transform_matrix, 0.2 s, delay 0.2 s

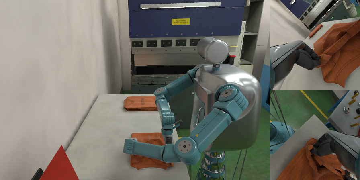R 305 91 67, -1 -47 -88, 3 88 -47, 0, tips 14 41 125, 17 56 125, 4 54 125. L 508 90 69, 1 -30 -95, -3 95 -30, 0, tips 16 -35 124, 22 -46 124, 7 -47 125. Base. Camera 457 1056 811, 3 -94 -34, -100 -3 -3
right matrix: -0.999 0.033 -0.013 0.305 0.035 0.882 -0.470 0.091 -0.004 -0.470 -0.883 0.067; gripper: 0.000; thumb: 0.014 0.041 0.125; index: 0.017 0.056 0.125; middle: 0.004 0.054 0.125
left matrix: -0.999 -0.032 0.012 0.508 -0.034 0.952 -0.305 0.090 -0.002 -0.305 -0.952 0.069; gripper: 0.000; thumb: 0.016 -0.035 0.124; index: 0.022 -0.046 0.124; middle: 0.007 -0.047 0.125
base: 0.000 0.000 0.000

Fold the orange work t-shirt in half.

right matrix: -0.999 0.033 -0.013 0.305 0.035 0.882 -0.471 0.099 -0.004 -0.471 -0.882 0.063; thumb: 0.019 0.073 0.109; index: 0.020 0.036 0.117; middle: 0.005 0.044 0.120
left matrix: -0.999 -0.033 0.012 0.509 -0.035 0.950 -0.310 0.099 -0.001 -0.311 -0.951 0.063; thumb: 0.019 -0.063 0.112; index: 0.018 -0.028 0.114; middle: 0.005 -0.037 0.119
